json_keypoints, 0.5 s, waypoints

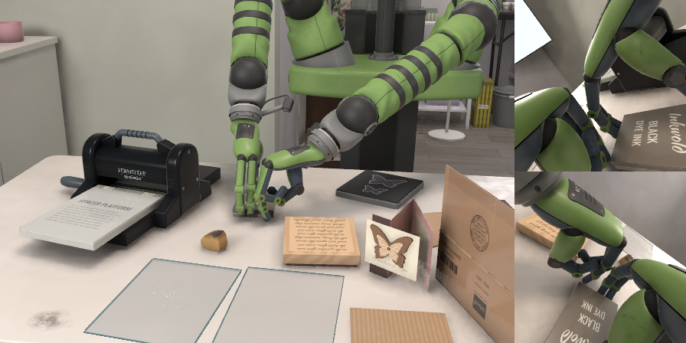R 740 -262 759, 0 0 -100, 100 5 0, 102, tips 15 -17 143, 23 100 144, 6 100 144. L 805 -215 754, 20 -28 -94, -54 77 -34, 0, tips 22 -48 91, 15 -41 144, 6 -34 81. Camera 1874 -43 1225, -93 -17 -33, -17 98 -1
{"right": {"points": [739.8, -262.1, 878.5, 678.9, -265.4, 758.6, 800.6, -258.9, 758.4], "thumb": [15.3, -16.8, 142.9], "index": [23.2, 99.9, 143.7], "middle": [6.0, 100.3, 143.7]}, "left": {"points": [781.5, -180.6, 866.5, 799.7, -206.8, 750.4, 810.5, -222.2, 757.3], "thumb": [21.9, -47.8, 91.2], "index": [15.5, -41.3, 143.5], "middle": [6.4, -33.9, 81.0]}}

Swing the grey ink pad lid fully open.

{"right": {"points": [739.0, -261.6, 879.3, 687.2, -264.4, 759.0, 792.4, -258.8, 759.7], "thumb": [15.2, -9.4, 144.6], "index": [23.2, 94.9, 143.9], "middle": [6.1, 97.9, 143.7]}, "left": {"points": [771.5, -181.3, 865.5, 789.7, -207.3, 749.3, 800.4, -222.7, 756.2], "thumb": [21.7, -47.7, 90.9], "index": [14.5, -42.3, 144.5], "middle": [6.3, -33.3, 81.2]}}
